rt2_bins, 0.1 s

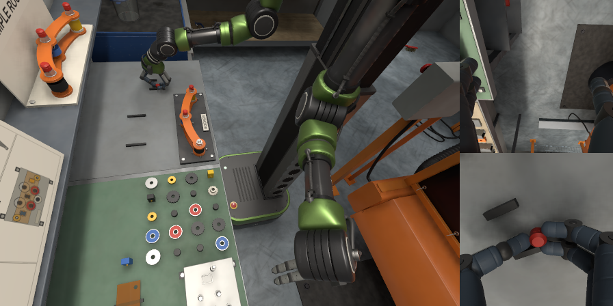R 498 -275 1, 0 0 -100, -95 31 0, 10, tips 0 -15 130, 12 14 131, -12 11 131. L 161 540 131, 3 8 -100, -100 7 -2, 126, tips 0 75 145, 12 -74 147, -12 -74 147. Base. Camera 419 519 702, -21 -49 -84, -97 20 12

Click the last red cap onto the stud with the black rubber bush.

0 128 128 130 128 128 128 255 128 130 126 128 126 127 128 126 127 128 128 128 128 128 128 0 128 128 128 128 128 128 128 128 128 128 128 128
